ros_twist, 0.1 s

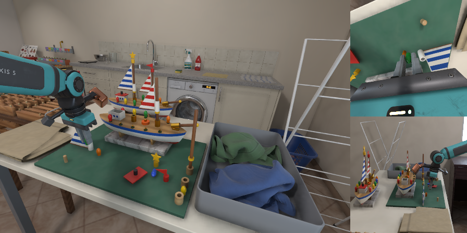R 656 162 95, 17 1 -99, 0 100 1, 16. Base. Camera 276 -338 443, 86 33 -40, 38 -92 5

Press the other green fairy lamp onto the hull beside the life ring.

twist: {linear: {x: 0.127, y: -0.174, z: 0.106}, angular: {x: 0.00, y: 0.00, z: 0.00}}
gripper: {position: 0.000}
cmd_vel: {linear: {x: 0.000, y: 0.000}, angular: {z: 0.00}}
